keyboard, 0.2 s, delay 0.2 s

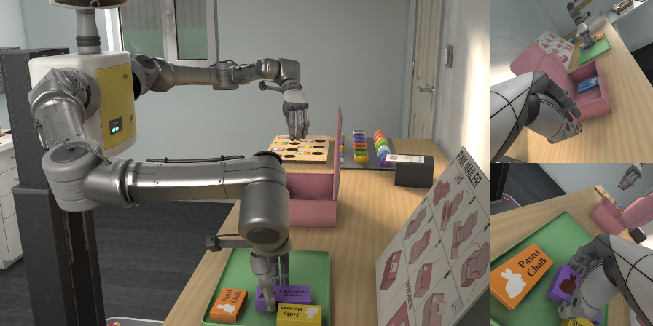R 32 485 811, 9 100 2, 8 -3 100, 54, tips 13 13 134, 25 83 135, 6 84 136, -12 83 132. L 141 344 1491, 3 98 -17, -18 17 97, 6, tips 17 -39 134, 25 -61 135, 7 -61 136, -11 -62 131. Base. Camera 1347, -1 28 96, 100 3 0

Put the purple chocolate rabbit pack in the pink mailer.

R> d1 r34 w3 x17 thumb 0 1 -1 index 0 -4 -1 middle 0 -1 0 L> x1
